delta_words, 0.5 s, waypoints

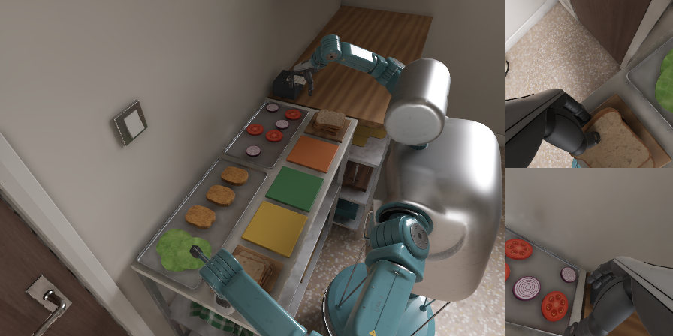R 167 719 1149, 0 100 0, -70 0 71, 78, tips 15 0 124, 21 93 126, 4 94 125. L -72 799 366, 28 70 66, 26 -72 65, 1, tips 15 -39 123, 20 -55 124, 4 -56 124. Base. Camera 864, -3 71 70, 100 4 0

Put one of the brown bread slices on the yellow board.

R right 0 open 1t500500500i500500500m500499500 L right 7 up 39 away 16 close 1t501494498i500504499m500502499
